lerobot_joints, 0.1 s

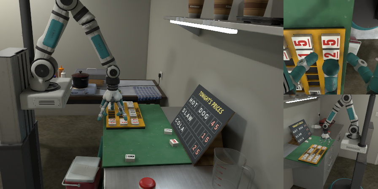R joints -2 15 139 -1 27 -122, 405 12 99, 0 -1 -100, -57 82 0, 102, tips 0 -119 127, 112 -36 129, 22 30 147, 13 -17 93, -31 -10 146. Torso joints 806. Base. Camera 365 -1251 653, 15 93 -32, 99 -14 5
{"j1.pos": -2.0, "j2.pos": 14.8, "j3.pos": 138.5, "j4.pos": -0.6, "j5.pos": 26.7, "j6.pos": -122.1, "grip.pos": 64, "thumb_x.pos": 0.0, "thumb_y.pos": -118.6, "thumb_z.pos": 127.3, "index_x.pos": 111.5, "index_y.pos": -36.2, "index_z.pos": 129.3, "middle_x.pos": 21.8, "middle_y.pos": 29.6, "middle_z.pos": 146.9, "ring_x.pos": 12.6, "ring_y.pos": -17.1, "ring_z.pos": 93.1, "little_x.pos": -30.5, "little_y.pos": -9.9, "little_z.pos": 146.4, "t1.pos": 806.0, "forward.pos": 0.0, "left.pos": 0.0, "turn_left.pos": 0.0}

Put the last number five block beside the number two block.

{"j1.pos": -1.8, "j2.pos": 12.9, "j3.pos": 138.6, "j4.pos": -0.6, "j5.pos": 28.6, "j6.pos": -122.4, "grip.pos": 65, "thumb_x.pos": 0.0, "thumb_y.pos": -106.6, "thumb_z.pos": 136.3, "index_x.pos": 85.5, "index_y.pos": -28.2, "index_z.pos": 144.3, "middle_x.pos": 35.8, "middle_y.pos": 48.6, "middle_z.pos": 147.9, "ring_x.pos": 6.6, "ring_y.pos": -8.1, "ring_z.pos": 114.1, "little_x.pos": -52.5, "little_y.pos": -16.9, "little_z.pos": 148.4, "t1.pos": 806.1, "forward.pos": 0.0, "left.pos": 0.0, "turn_left.pos": 0.0}
